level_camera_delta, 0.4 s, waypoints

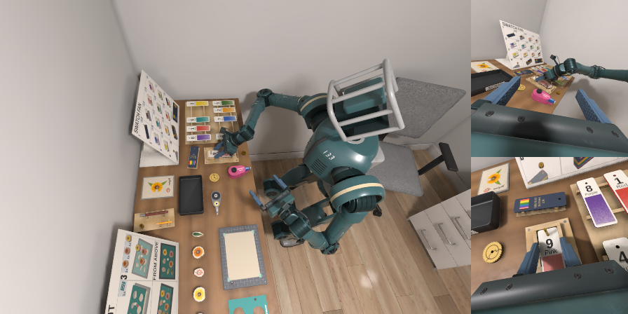R -28 974 675, -68 73 -9, -12 0 99, 41. L 176 818 412, -56 7 83, 82 -9 56, 110. Base. Camera 1004, 6 83 55, 100 -7 0

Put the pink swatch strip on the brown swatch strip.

R500501500501500500510 B500500500
